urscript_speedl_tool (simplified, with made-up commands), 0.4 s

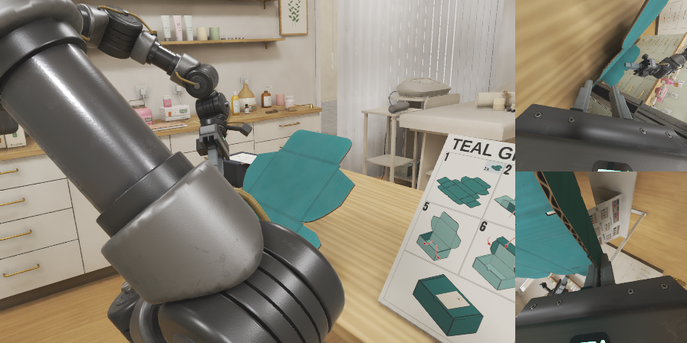R -126 413 659, 11 55 83, -60 70 -39, 3. L -114 284 957, 6 72 -69, -18 -67 -72, 32. Base. Camera 1271, -1 28 96, 100 5 0

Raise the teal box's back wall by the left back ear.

right: speedl(in_tool([0.000, 0.000, 0.000, 0.00, 0.00, 0.00]), a=5)
right: rq_move(255)
left: speedl(in_tool([0.017, 0.004, 0.061, 0.08, 0.06, 0.08]), a=5)
left: rq_move(181)
set_base([0.000, 0.000, 0.000])
